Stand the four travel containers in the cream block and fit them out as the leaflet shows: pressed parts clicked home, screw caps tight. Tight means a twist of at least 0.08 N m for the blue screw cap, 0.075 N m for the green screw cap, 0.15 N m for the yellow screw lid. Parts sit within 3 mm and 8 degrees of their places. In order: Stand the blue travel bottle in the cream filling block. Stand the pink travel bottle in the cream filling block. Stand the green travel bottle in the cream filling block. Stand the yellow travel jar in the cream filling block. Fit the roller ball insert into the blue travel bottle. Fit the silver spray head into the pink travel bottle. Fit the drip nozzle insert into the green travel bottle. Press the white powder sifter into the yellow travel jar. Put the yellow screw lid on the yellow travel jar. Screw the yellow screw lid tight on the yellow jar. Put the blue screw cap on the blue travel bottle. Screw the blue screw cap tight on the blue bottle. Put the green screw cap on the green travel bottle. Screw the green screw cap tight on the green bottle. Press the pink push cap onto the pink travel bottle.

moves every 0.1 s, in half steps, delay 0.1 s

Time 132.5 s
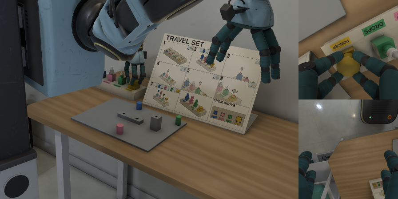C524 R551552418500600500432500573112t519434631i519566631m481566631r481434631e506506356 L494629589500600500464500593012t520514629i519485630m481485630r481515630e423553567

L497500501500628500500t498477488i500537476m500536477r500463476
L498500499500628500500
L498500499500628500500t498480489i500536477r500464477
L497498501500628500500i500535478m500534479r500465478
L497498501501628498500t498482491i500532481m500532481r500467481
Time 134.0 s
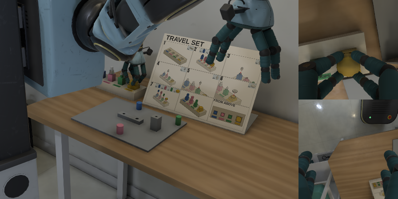C524 R551552418500600500432500573112t519434631i519566631m481566631r481434631e506506356 L493629589500600500559500419010t521512629i519485630m481485630r481515630e423551567

L500498500500544500500t498489495i500524488m500523488r500476488
Lt498502500i500505497m500505497r500495497
Lt498512502i500491500m500491500r500508500
Lt498513502i500489501m500489501r500510501
Lt499513502i500488501m500488501r500510501
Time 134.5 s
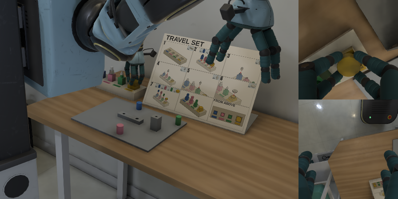C524 R551552418500600500432500573112t519434631i519566631m481566631r481434631e506506356 L493629590500600500536501407020t520518630i519482630m481482630r481519630e424551567

Lt499507501i500493501m500493501
Lt500501500i500497500m500498500r500502500
Li500501500
Lt500498500i500501500m500501500
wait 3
L498496499498484499500
L498494499500462500500
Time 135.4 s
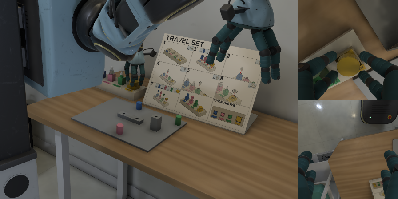C524 R551552418500600500432500573112t519434631i519566631m481566631r481434631e506506356 L493629589500600500537501407035t519526631i519474631m481474631r481526631e424551567

L498492499500430500500
L498490499500406500500
L498490499500388500500
L498492499500382500500
L498496499500380500500
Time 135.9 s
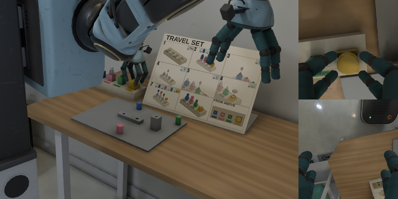C524 R551552418500600500432500573112t519434631i519566631m481566631r481434631e506506356 L493627589500600500578500437035t519526631i519474631m481474631r481526631e423551567

L498498499500380500500
L498500499500382500500e504496500
L498500499500382500500
L498500499502382501500
L496504498500380500500
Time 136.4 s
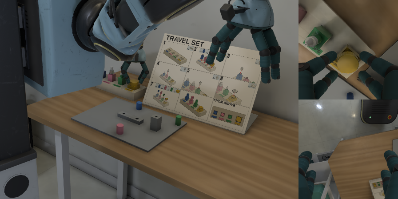C524 R551552418500600500432500573112t519434631i519566631m481566631r481434631e506506356 L494627589500600500595500530035t519526631i519474631m481474631r481526631e423551567

L498506499500380500500
L497508501500384500500
L498506499500404500500
L498504499500430500500t500494500i500506500m500506500r500494500
L498502499500460500500t500488500i500512500m500512500r500488500
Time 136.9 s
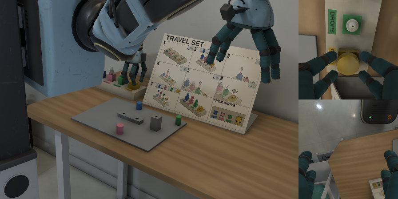C524 R551552418500600500432500573112t519434631i519566631m481566631r481434631e506506356 L493628589500600500542500591035t519525631i519474631m481474631r481526631e423552567

Lt500497499i500504499m500504499r500496499
Lt500488496i500518494m500518494r500482494
Lt500479490i500532483m500531484r500470484
Lt500476488i500535480m500535480r500466480
Lt500482492i500527486m500526487r500474487
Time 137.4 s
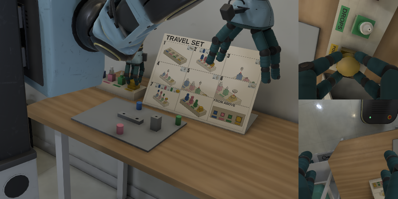C524 R551552418500600500432500573112t519434631i519566631m481566631r481434631e506506356 L493629589500600500531500595016t519516630i519484630m481484630r481516629e423553567

hold
Lt498484493m500525487
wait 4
L497496501
hold
hold
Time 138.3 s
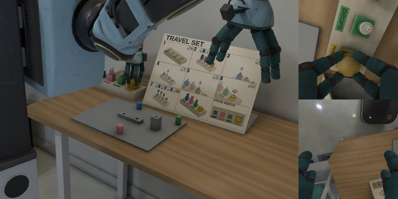C524 R551552418500600500432500573112t519434631i519566631m481566631r481434631e506506356 L493629590500600500531501595013t520514629i519485630m481486629r481515629e423552567

hold
L498500499500516500500
L498500499500538500500
L498500499500572500500
L497500501501598498500
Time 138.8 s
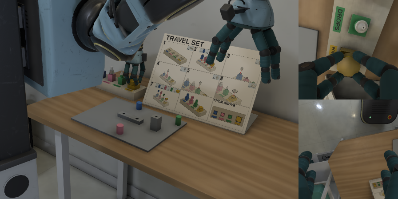C524 R551552418500600500432500573112t519434631i519566631m481566631r481434631e506506356 L493629589500600499549501587013t520514629i519485630m481486629r481515629e423552567

L497498501501616498500t498483492i500528484m500527485r500473485
L497498501501622498500t498480490i500531481m500530482r500469482
L498498499500626500500t498478489i500535478m500534479r500466479
L498498499500624500500t498477488i500536477m500535477r500464477
L498498499500614500500
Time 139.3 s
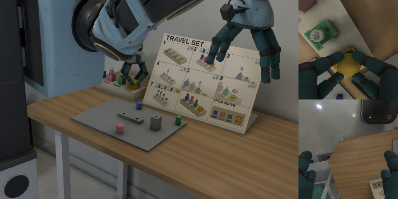C524 R551552418500600500432500573112t519434631i519566631m481566631r481434631e506506356 L493629589499600499599501516012t520514629i519485630m481486629r481515629e423552567

L497498501501600498500t498479489i500533479m500532480r500467480
L497498501501578498500i500534478m500533479r500466479
L500498500501554498500t498478488i500536476m500535477r500465477
L498498499500530500500
L500498500m500533477r500464476
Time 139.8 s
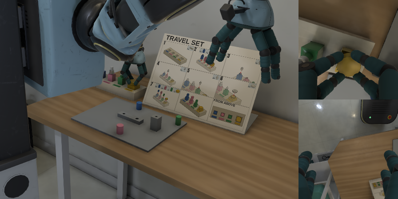C524 R551552418500600500432500573112t519434631i519566631m481566631r481434631e506506356 L493629589500600500594500465010t522511628i519485629m481488629r481515630e423552567

hold
Lt495481489i500535477m500530479r500465477
hold
Lt496482490i500534479m500529481r500466479
Lt496488494i500525487m500520488r500475487
Lt496502500i500506497m500501498r500494497
Lt497513502i500491501m500486502r500509501
Lt496515502i500489501m500484502r500511501
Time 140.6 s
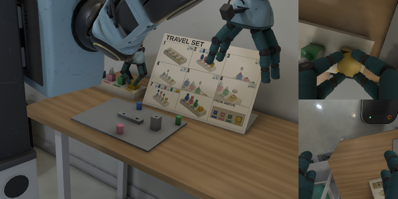C524 R551552418500600500432500573112t519434631i519566631m481566631r481434631e506506356 L493629589499600500592500462018t521516629i519482630m481486629r481517630e423552567

Lt498514502i500489501m500484502r500512501
Lt498508501i500493501r500508501
Lt499501501i500498501m500497501r500503501
Lm500501500r500500501
Li500501500
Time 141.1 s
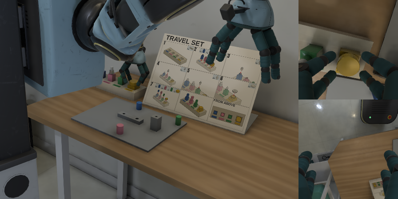C524 R551552418500600500432500573112t519434631i519566631m481566631r481434631e506506356 L493629589500600500592500461038t518527631i519473631m481472631r481527631e423552567

L498496499m500502500r500499500
L498484499
L495468493500496500500t500499500i500501500m500501500r500498500
L485458468495472502500t500495499i500507499m500506499r500493499
L471458438489444503500t500499500i500501500m500501500r500499500e462478512
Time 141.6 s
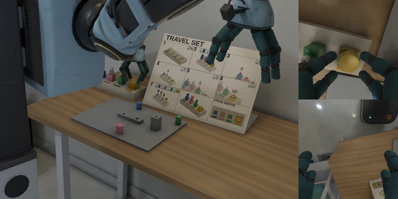C524 R551552418500600500432500573112t519434631i519566631m481566631r481434631e506506356 L493626589500600500593500463036t518526631i519474631m481474631r481526631e423551567

L463470414483420503500t500499500i500501500m500501500r500499500
L462486402479408502500
L479502401476402499500i500499500r500501500
L504510405475400496500
L538512412477402493500
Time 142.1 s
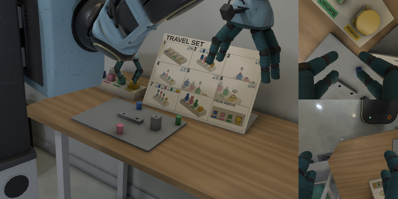C524 R551552418500600500432500573112t519434631i519566631m481566631r481434631e506506356 L488622568505599487595499530033t518525631i519476631m481476631r481524631e411549569

L560512418478404491500
L569510427482414491500
L561510434485428490500
L543508448491450491500
L525506461495468493500
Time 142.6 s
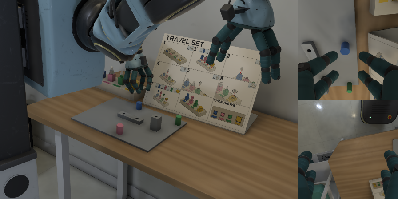C524 R551552418500600500432500573112t519434631i519566631m481566631r481434631e506506356 L502624553521596483561500579033t518525631i519476631m481476631r481525631e415554568

L509502478
hold
L499500497
L498500499
hold
L498502499
L498512499
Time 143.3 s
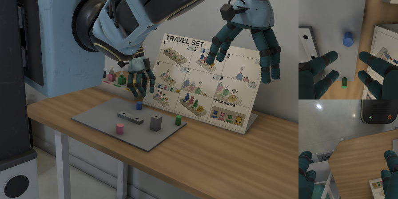C524 R551552418500600500432500573112t519434631i519566631m481566631r481434631e506506356 L504624551524596483556500583033t518525631i519476631m481476631r481525631e416554568

L498524499
L498534499
L497536501e506508496
L497536501
L498532499
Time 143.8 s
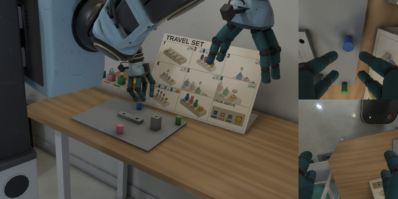C524 R551552418500600500432500573112t519434631i519566631m481566631r481434631e506506356 L504630550524596483556500583033t518525631i519476631m481476631r481525631e417556567

L498526499
L498520499
hold
hold
hold
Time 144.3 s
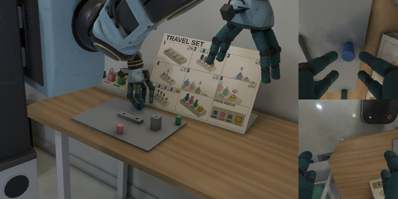C524 R551552418500600500432500573112t519434631i519566631m481566631r481434631e506506356 L504635550524596483556500583033t518525631i519476631m481476631r481525631e418558566

Lt500493500i500506500m500505500r500494500
Lt500496499i500504499m500504499r500496499
Lt500488496i500518494m500518494r500481494
Lt500495500i500505500m500504500r500495500
Lt500497501m500502501r500497501
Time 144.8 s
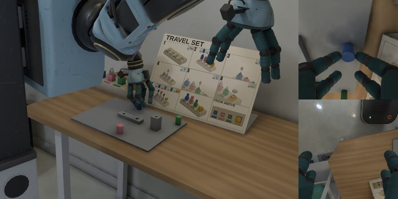C524 R551552418500600500432500573112t519434631i519566631m481566631r481434631e506506356 L504635550524596483556500583017t518517630i519484629m481487628r481513629e418558566

Lt500503502i500496502m500499503r500501503
Lt500503500r500499501
Lt500497499i500503499m500501500r500498499
Lt500484494i500521492m500518492r500482491
Lt500474488i500535481m500531481r500468481
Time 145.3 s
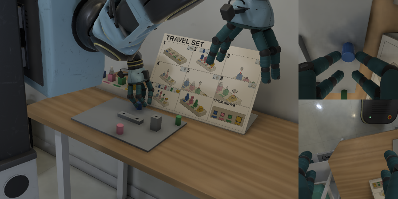C524 R551552418500600500432500573112t519434631i519566631m481566631r481434631e506506356 L504635551524596483556500583017t518516631i519483631m481487630r481511630e418558566

Lt500496499i500507498m500506498r500495499
Lt500487494i500523489m500514493r500487493
Lt500478489i500536478m500526483r500475483
Lt500476487i500538476m500529480r500472480
hold
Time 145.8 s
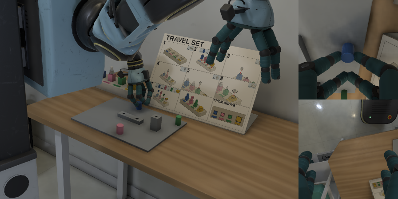C524 R551552418500600500432500573112t519434631i519566631m481566631r481434631e506506356 L504635550524596483556500583014t518514630i519484630m481495627r481504627e418558566

L498494499t500477488i500537477m500527481r500473481
L498488499r500474482
L498478499t500478489m500527482
L497470501
L498468499
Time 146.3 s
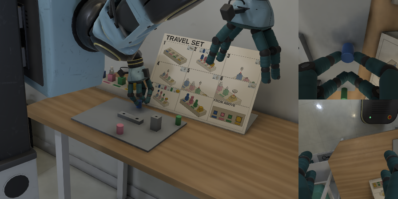C524 R551552418500600500432500573112t519434631i519566631m481566631r481434631e506506356 L503632551524596484556500583014t518514630i519484630m481495628r481504627e417557567

L498474499
L498484499i500535478m500526482
Lt500479490i500535479r500475483
L498496499m500525483
hold
